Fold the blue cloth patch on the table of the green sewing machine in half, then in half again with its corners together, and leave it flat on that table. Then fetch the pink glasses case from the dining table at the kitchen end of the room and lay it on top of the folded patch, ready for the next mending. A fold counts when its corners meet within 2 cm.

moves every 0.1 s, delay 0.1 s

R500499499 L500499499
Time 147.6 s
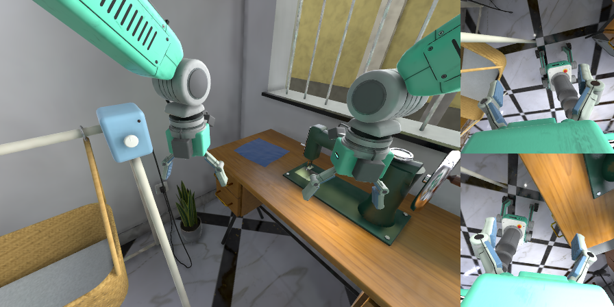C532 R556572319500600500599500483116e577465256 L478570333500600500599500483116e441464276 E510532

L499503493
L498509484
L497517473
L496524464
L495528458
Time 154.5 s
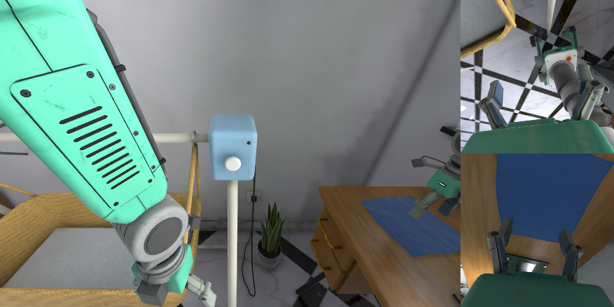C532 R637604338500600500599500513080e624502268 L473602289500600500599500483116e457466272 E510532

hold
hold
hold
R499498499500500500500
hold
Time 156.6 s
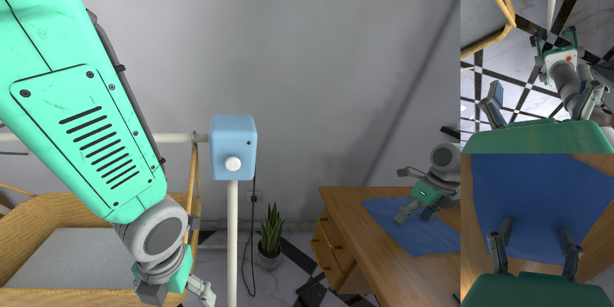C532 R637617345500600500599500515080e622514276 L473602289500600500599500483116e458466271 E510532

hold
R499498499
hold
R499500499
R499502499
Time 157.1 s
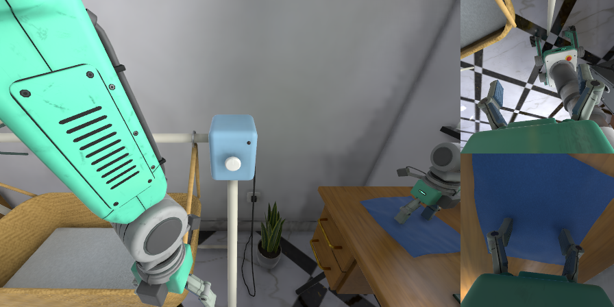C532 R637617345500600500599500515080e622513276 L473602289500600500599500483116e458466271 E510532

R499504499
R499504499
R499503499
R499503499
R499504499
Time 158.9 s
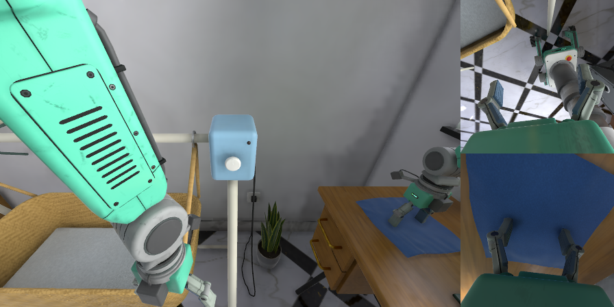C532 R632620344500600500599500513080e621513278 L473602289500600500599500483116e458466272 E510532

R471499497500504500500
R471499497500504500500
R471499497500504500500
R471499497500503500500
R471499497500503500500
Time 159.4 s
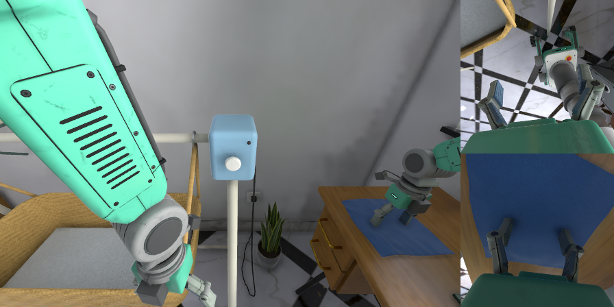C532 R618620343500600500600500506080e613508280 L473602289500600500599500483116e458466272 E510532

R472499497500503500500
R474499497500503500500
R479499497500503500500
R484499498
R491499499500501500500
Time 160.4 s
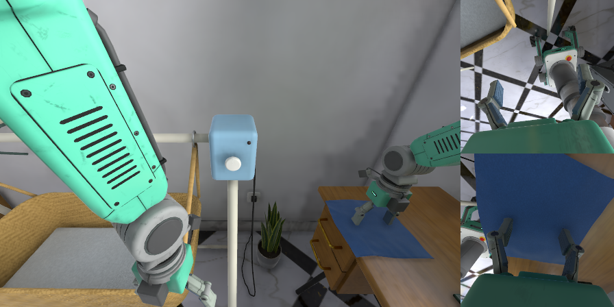C532 R604615342501600500600499500080e604501282 L473602289500600500599500483116e458466271 E510532

R474476500500500485500e450480506
R471478500500500483493
R473482499500500485500
R479486499500501488500
R489491499500501493500
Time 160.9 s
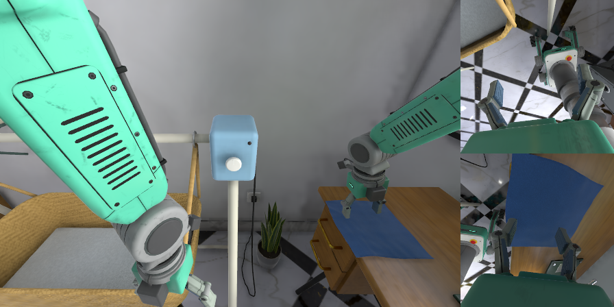C532 R591605342526597500597474500068e579491283 L473603289500600500599500483116e458466271 E510532

hold
hold
hold
hold
hold
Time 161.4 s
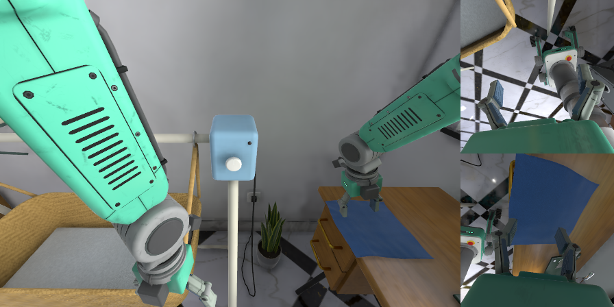C532 R590604342530596500596470499068e573490283 L473603289500600500599500483116e459466271 E510532

R494501500500500494494
R489505500500500487485
R483508500499499479500e446522510
R482509500499500477500e452527510
R487506500500500484500e483519509
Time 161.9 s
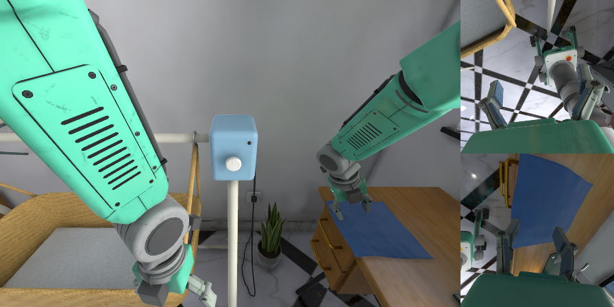C532 R585607342549587499587451500053e559494286 L473602289500600500599500483116e458466271 E510532

R495501500e517507507
Re536502506
Re541504506
Re542508506
R500499499e542511505
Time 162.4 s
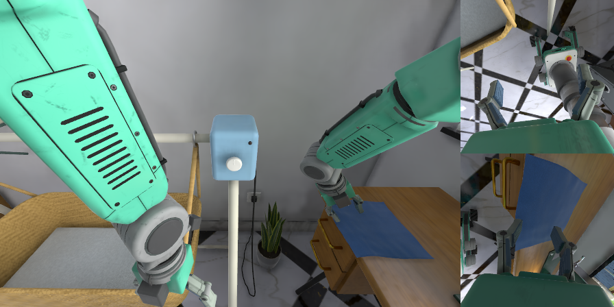C532 R583608343557582499582443500053e565499289 L474603289500600500599500483116e459466271 E510532

R500499499500500500491e541515505
R495502499500500493500e514519508
R488507500500500482482e473527514
R480510501500500475500
R479510501500500474497e445540514
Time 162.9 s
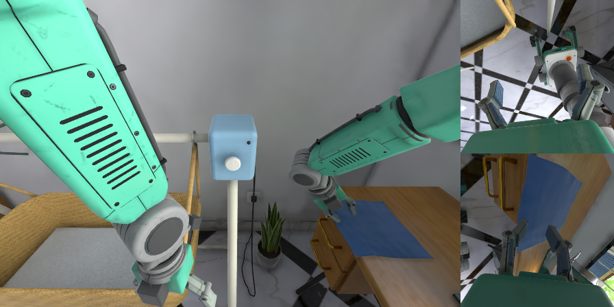C532 R580610343569572499572431500035e573506293 L473602289500600500599500483116e458466271 E510532

R482512500500500478500e463542511
R488514499500500485500e483539509
R495517500500500492500e498535508
R501520499e507530507
R506516499501499499500e511521505
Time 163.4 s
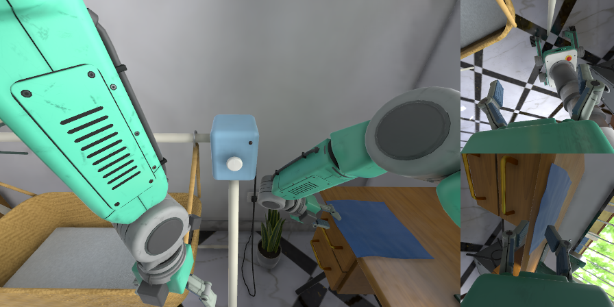C532 R574618343587550498550413500032e559525298 L474602289500600500599500483116e459466271 E510532

R510507499e512509502
R512500499e510502501
R513497499e506497500
R513497499e506497500
R511497499e507499500
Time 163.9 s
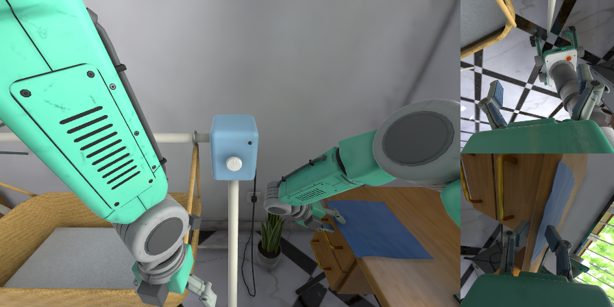C532 R580622343587550499550413500032e563529299 L473602289500600500599500483116e459466271 E510532

R508494499
R503489499500500500468
R500488499
hold
hold
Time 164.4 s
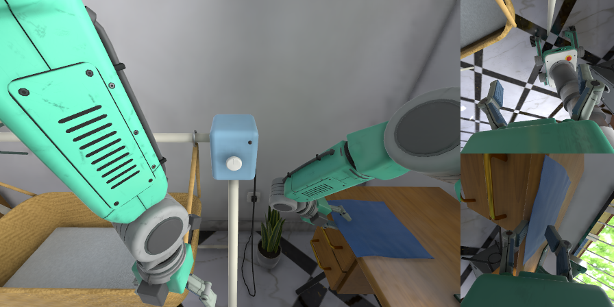C532 R582618343587550500550413500030e565526299 L473602289500600500599500483116e458466271 E510532

hold
hold
hold
R502496499500500506500
R505493499500500515500
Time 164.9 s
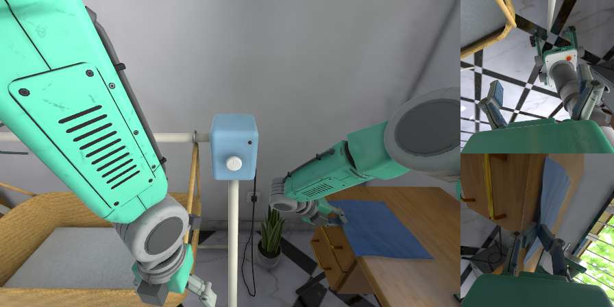C532 R582618343587550499550413500003e565525298 L473602289500600500599500483116e458466271 E510532

R509490499500501522500
R510488499500501526500e553473488
R510488499500500527500e559477484
R511488499500500528500e560482480
R512489499500500528500e559489477
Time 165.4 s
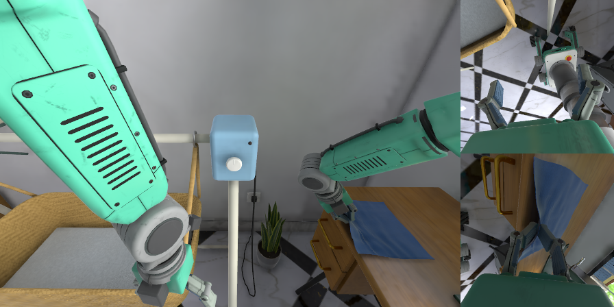C532 R586614343559581499581441500003e587513293 L473603289500600500599500483116e459466271 E510532

R513487499501500527500e560496474
R516487499501500527500e560504472
R519487499500500527500e559511470
R522489499500500528500
R523491499500500528500
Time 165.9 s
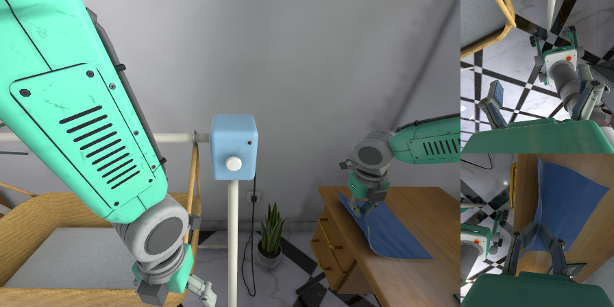C532 R595608343514599500599486499003e617511279 L473602289500600500599500483116e458466271 E510532

R524493499500500525500
R525495499500500522500
R525498499500500520500
R525501499500500520500
R525503499501500517500
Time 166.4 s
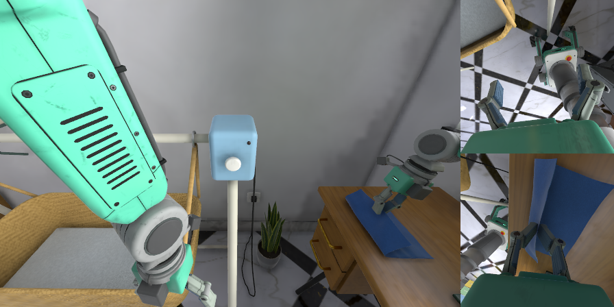C532 R608606343472596500596528499003e637523266 L473602289500600500599500483116e458466272 E510532

R526505498501500513500
R523505499500500509500
R519506499500500507500e502520502
R512504499500500504500e501515501
hold
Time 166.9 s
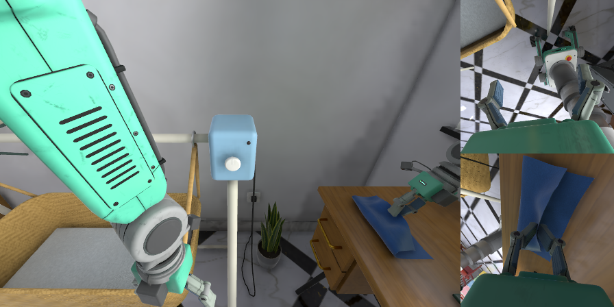C532 R620610343453588500588547499003e642533262 L473602289500600500599500483116e457466272 E510532

hold
R498498499
R499498499500500500500
hold
R499498499
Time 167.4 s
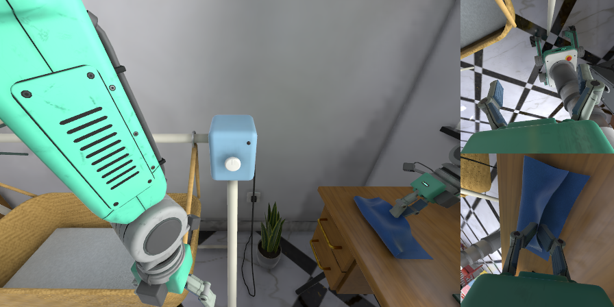C532 R621610343452588500588548499003e642535262 L473602289500600500599500483116e457466272 E510532

hold
hold
R502501499
R508507499
R512510499
R514508499500501500527
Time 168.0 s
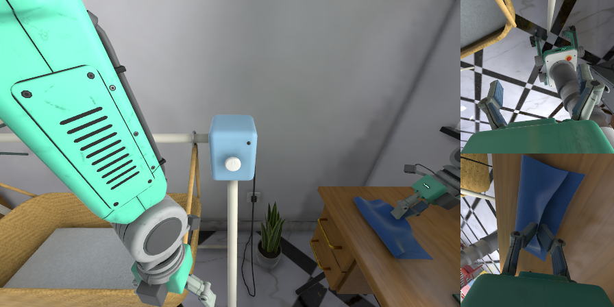C532 R623613343452588500588548499003e642536262 L473602289500600500599500483116e458466272 E510532

R511503499
R505500499
hold
hold
hold
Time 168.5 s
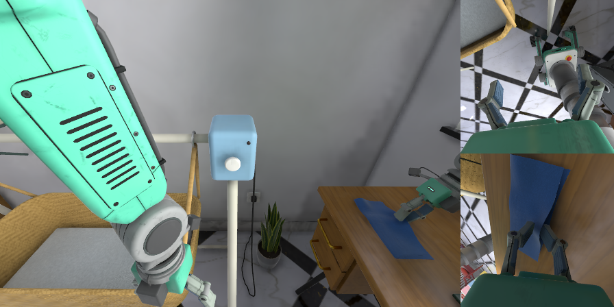C532 R627615343452588500588548498025e642538263 L473602289500600500599500483116e457466272 E510532

R499498499500500500505
R503494499
R510490499
R513483499
R511478499501500500506
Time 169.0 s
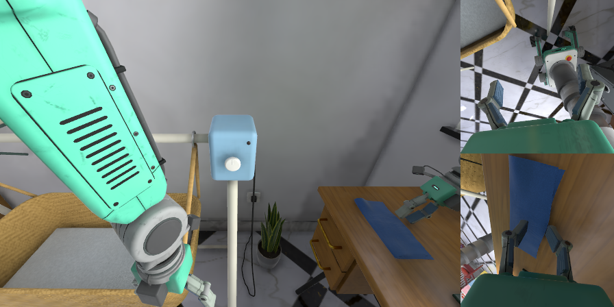C532 R630612343452588500588548498035e642538263 L473602289500600500599500483116e457466272 E510532

R505480499502494498500
R498488498503485496508
R492493499505477494500
R490495499507473493508
R490494498508471492500e495497507
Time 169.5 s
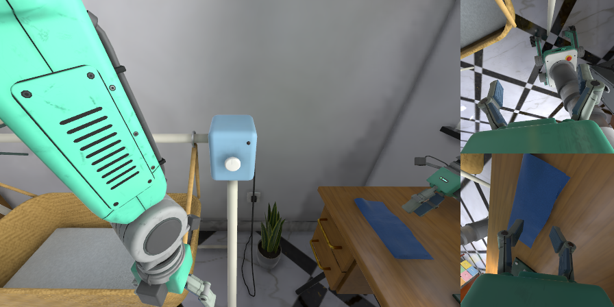C532 R630606343458590495588542522053e640534264 L473603289500600500599500483116e457466272 E510532

R490493498508470492508e495496507
R491493499508469492500e495495506
R491494499508469492508e495493506
R490494499507470492500e496494503
R490493499507470492508
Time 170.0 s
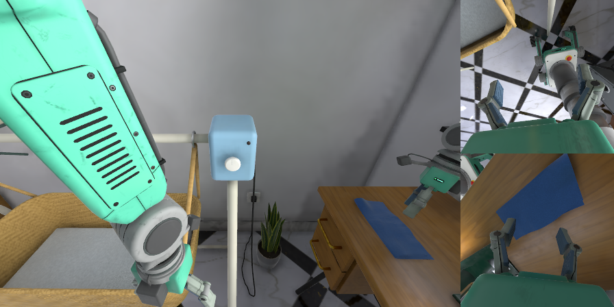C532 R626604343475596490566524571072e639530265 L473602289500600500599500483116e457466272 E510532

R490493500508470492500
R491493500508470492507
R491494499508471492500
R491493499507473493503e501496498
R493495499505478494500e501499498
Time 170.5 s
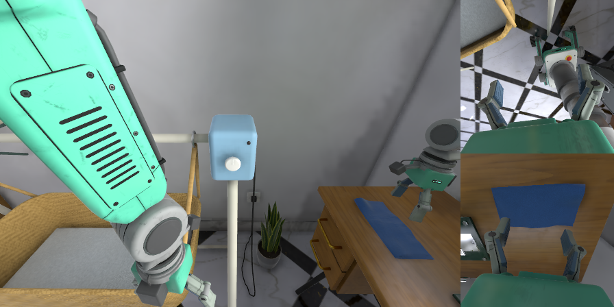C532 R622601343494600496522506597089e638525264 L473602289500600500599500483116e457466272 E510532

R495495500504484496500
R496496500503490498500
hold
hold
R499500498
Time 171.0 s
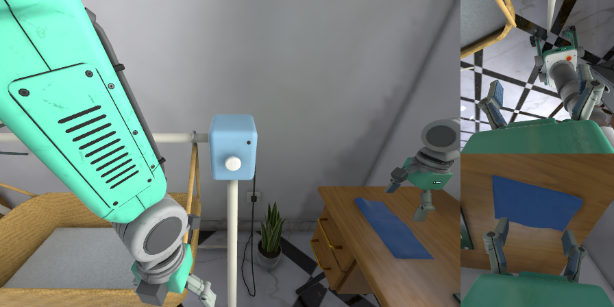C532 R620600343499600500501500600090e639524263 L473602289500600500599500483116e457466272 E510532

R495509497
R490519496500500499500
R486529495
R486533495
R490529496e497516509
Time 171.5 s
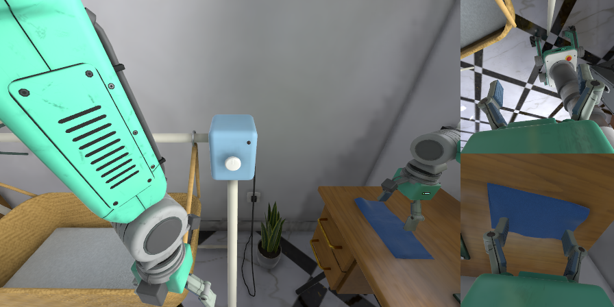C532 R616610342500600500501500600090e639526264 L473602289500600500599500483116e457466271 E510532

R495522498e498513506
R498515499e498510505
R499510499e498507504
R499505499e499505502
R499501499500501500500e499504502
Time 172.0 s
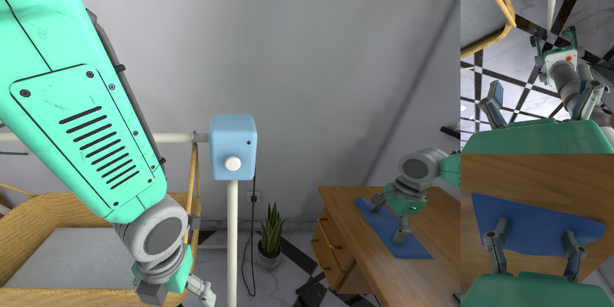C532 R614620341500600500501500600090e638531267 L473602289500600500599500483116e458466272 E510532

R498501499500505500500e498504504
R496501500500510500500e498503503
R495501501500516500500
R494501501500521500500
R493501501500524500500
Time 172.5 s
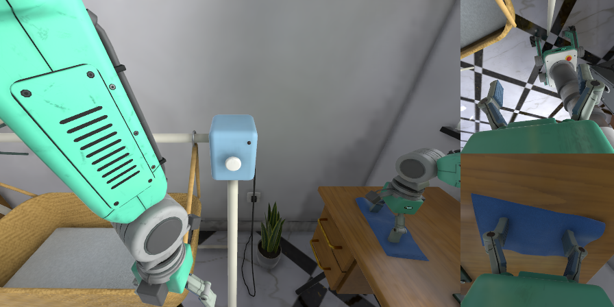C532 R613620342500600500518500598090e637531268 L473602289500600500599500483116e458466272 E510532

R492501500500525500500
R492501500500525500500e496501505
R492501500500525500500e496502505
R492501501500526500500e495500505
R491501501500526500500e494499506
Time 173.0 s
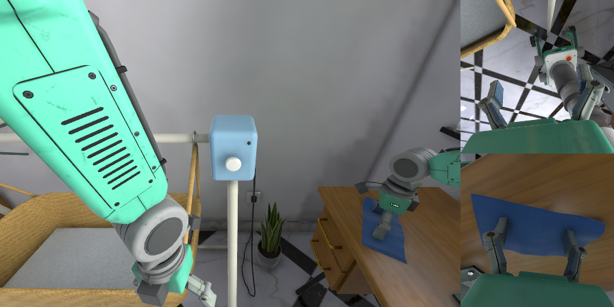C532 R610620343500600500558500582090e635530270 L473602289500600500599500483116e458466272 E510532

R491501501500525500500e495500505
R492501501500525500500e495501505
R492501501500525500500e495501505
R492501501500526500500
R491501501500526500500
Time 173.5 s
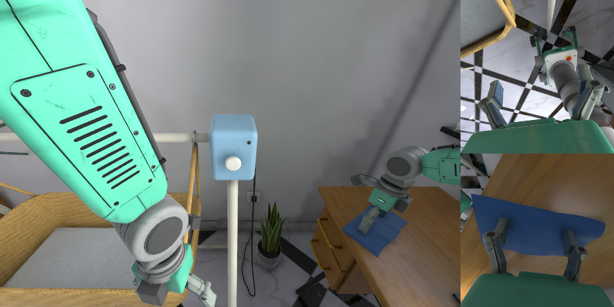C532 R606620344500600499587500549090e633528272 L473602289500600500599500483116e458466272 E510532

R492501500500525500500
R492501500500524500500
R492501500500523500500e495501505
R493501500500520500500e496502504
R495501500500515500500e497502503
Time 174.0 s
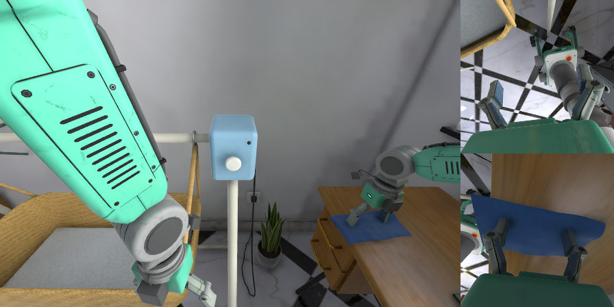C532 R603620345500600499600500508090e630526275 L473602289500600500599500483116e458466272 E510532

R497501499500508500500e498503503
R498500499
R498493499
R497484498500500499490
R490476497501500494493
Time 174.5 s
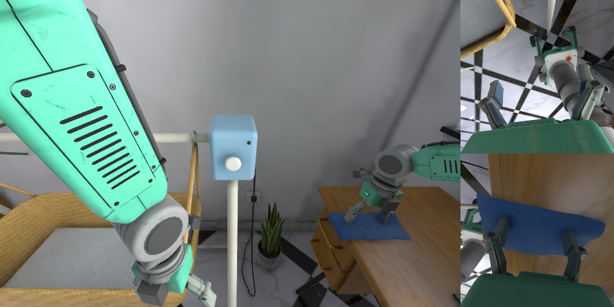C532 R602619345500600499600500499090e629526275 L473602289500600500599500483116e458466271 E510532

R481474496500500489484
R472475495500500485500
R470477494500500483486e468478517
R473480494500500485500
R479485495499500488500
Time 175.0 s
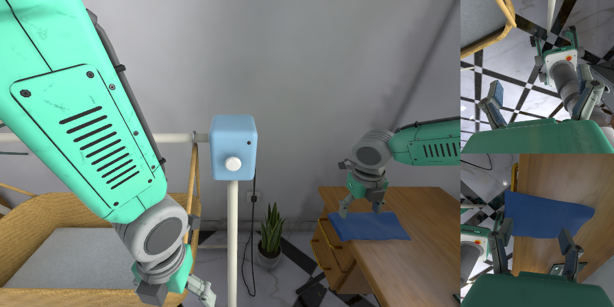C532 R591607343522597500597478499071e620514279 L473602289500600500599500483116e458466271 E510532

R489491497
R496496498500500498500
hold
hold
R495501500500500495496
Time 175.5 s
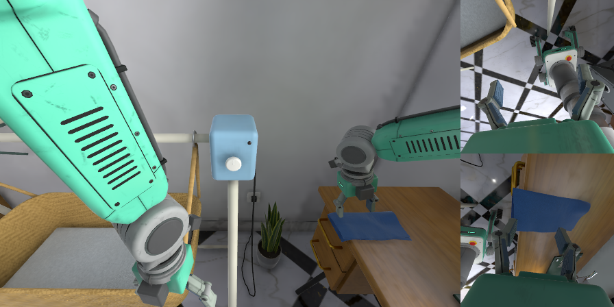C532 R587604342530595500595470499068e613510281 L473602289500600500599500483116e458466271 E510532

R491503500500500489490
R486506500499500483500
R484507500499500479488e454507523
R483508500500499477500e449513524
R483508500500499476493e445517522
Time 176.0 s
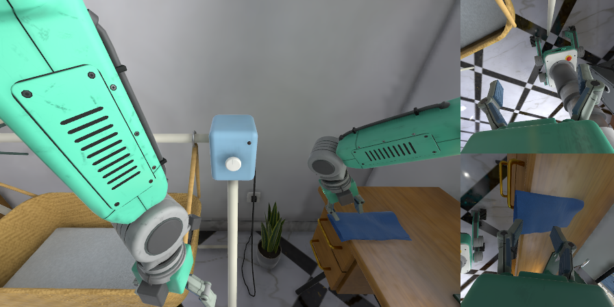C532 R582608342553585499585447499051e599511289 L473602289500600500599500483116e458466271 E510532

R484508500500500476500e444521519
R484508500500500476494e446527516
R487508500500500478500
R489509500500499481500
R493512499500499488500
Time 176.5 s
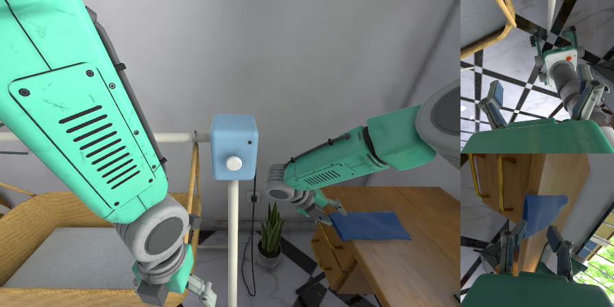C532 R575612343583556499556417500038e572521297 L473602289500600500599500483116e458466271 E510532

R496517499
R500519499
R502518499
R507510499e504511502
R512502499e511504501
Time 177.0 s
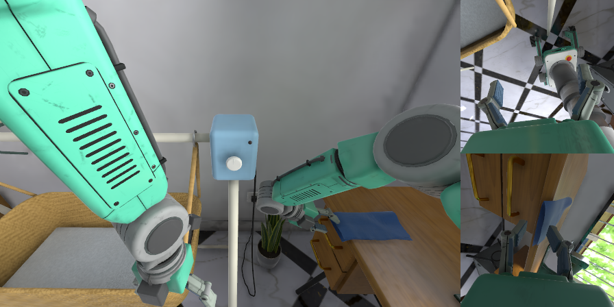C532 R574622343587550499550413500038e564531299 L474602289500600500599500483116e458466271 E510532

R516498499
R516498498
R515498499
R512497499
R507493499
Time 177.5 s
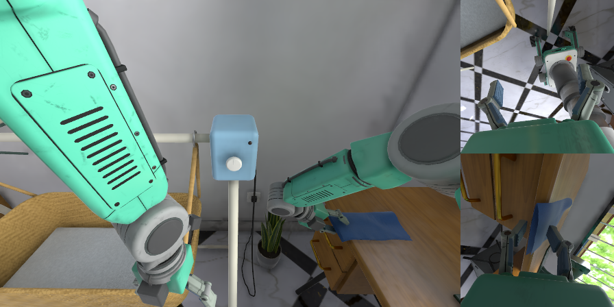C532 R581622343587550499550413500038e569531299 L473602289500600500599500483116e459466271 E510532

R502490499
R499489499
R499489499500500499462
hold
hold
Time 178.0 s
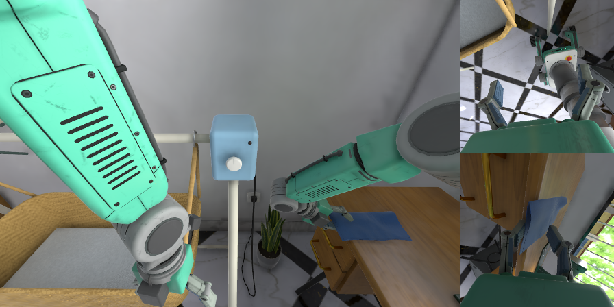C532 R582618343587550499550413500038e570527299 L473602289500600500599500483116e459466271 E510532

hold
hold
R499498499
R500498499500500502500
R504495499500500510500
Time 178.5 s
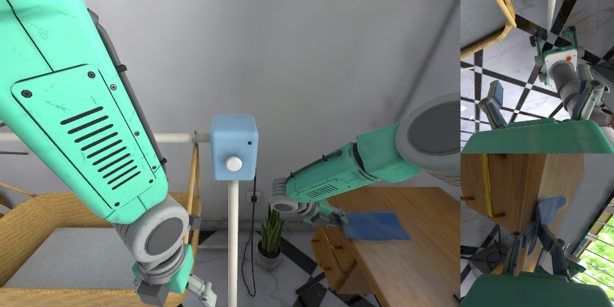C532 R582618342587550499550413500003e570527299 L473602289500600500599500483116e459466271 E510532

R508492499500501519500e539478492
R509488499501501526500e554474487
R510488499501500529500
R511488500500500530500
R512488499500500530500
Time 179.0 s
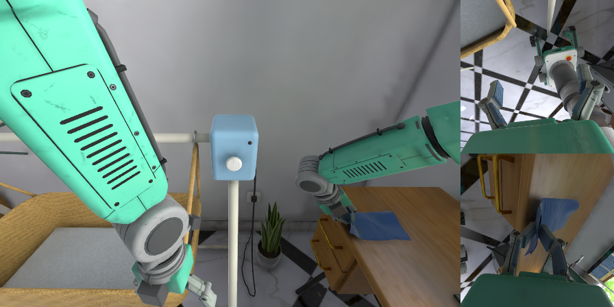C532 R586614342561579500579439500003e590516294 L473602289500600500599500483116e458466271 E510532

R513488499500500530500e562498472
R516487499500500530500e562506469
R520487499500500529500e558513467
R522488499501500529500e553518466
R523490499500500528500e546524468
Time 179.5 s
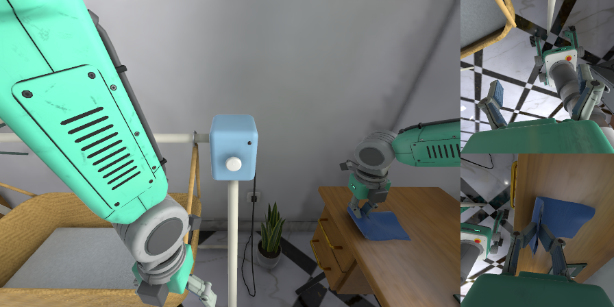C532 R594608342513599500599487500003e621514278 L473602289500600500599500483116e458466271 E510532

R525492499500500527500
R527497499500500525500
R527500499500500523500
R527503499500500519500
R526505499500500516500
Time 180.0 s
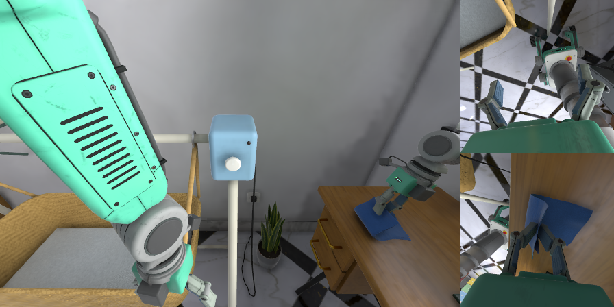C532 R608607343467595500595533499003e640527264 L473602289500600500599500483116e458466272 E510532

R523507499501500512500
R519507499501500509500
R510503499
R503500499
R498498499500500500500
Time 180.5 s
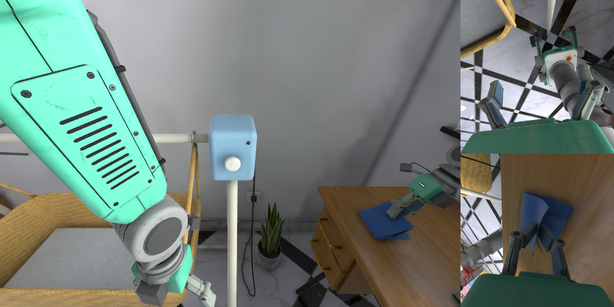C532 R618610342452588500588548500003e643536261 L473602289500600500599500483116e457466272 E510532

R498498499
hold
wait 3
R505504500
R510509502
R514510502
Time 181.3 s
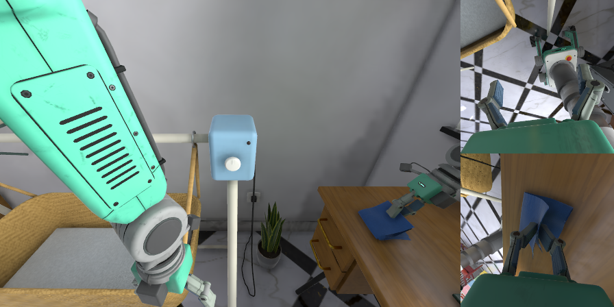C532 R619611343452588500588548500003e643537261 L473602289500600500599500483116e457466272 E510532

R514506501500500500526
R509502499
hold
R499498499500500499500
hold
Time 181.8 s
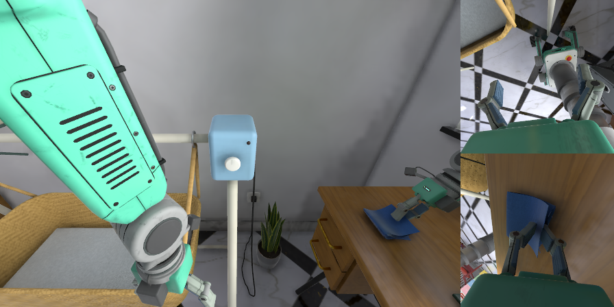C532 R624615343452587500587548500015e642539263 L473602289500600500599500483116e457466272 E510532

hold
R500497499500500500505
R506493499e500506501
R512487499e500503499
R513481499
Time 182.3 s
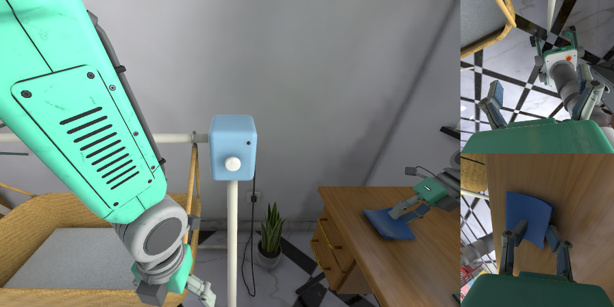C532 R625614343452588500588548500035e642540263 L473603289500600500599500483116e458466272 E510532

R507478499500500499506
R495483500500500492500
R484493501500500484508
R476496503500500478500
R473497503500500475506
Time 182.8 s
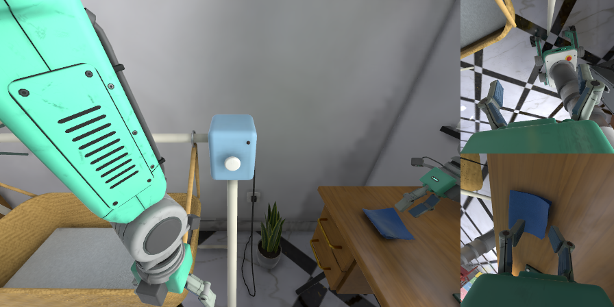C532 R626607344462592500592538499048e642533262 L473602289500600500599500483116e457466272 E510532

R475498503500500475500e482477517
R480502502500500478500e481483518
R486511501500500486500e485495516
R490519500e490506514
R495520499e496513509
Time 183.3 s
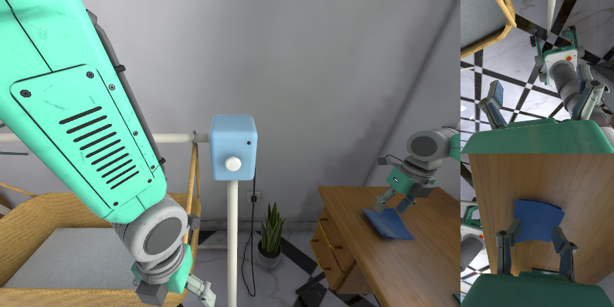C532 R616609346499600500600501499054e635523269 L473602289500600500599500483116e458466272 E510532

R498516499500500500500
R499512499
R499511499
R499506499
R499499499
